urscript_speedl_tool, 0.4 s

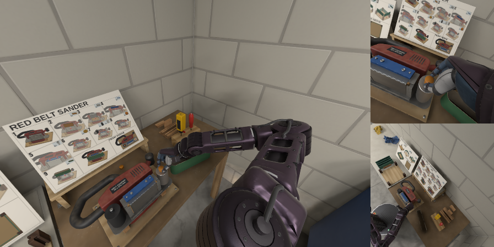R -97 484 348, -33 91 -27, -72 -5 69, 7, tips 14 26 104, 13 52 105, 5 38 52, -8 36 47, -18 35 43. Base. Head -58 37. Camera 659, 0 60 80, 100 0 0

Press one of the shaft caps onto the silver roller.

speedl(in_tool([-0.003, -0.002, 0.005, 0.00, 0.00, 0.00]), a=5)
rq_move(255)
set_thumb([0.000, 0.000, 0.000])
set_index([0.000, 0.000, 0.000])
set_middle([0.000, 0.000, 0.000])
set_ring([0.000, 0.000, 0.000])
set_little([0.000, 0.000, 0.000])
set_base([0.000, 0.000, 0.000])
set_head([0.00, 0.00])
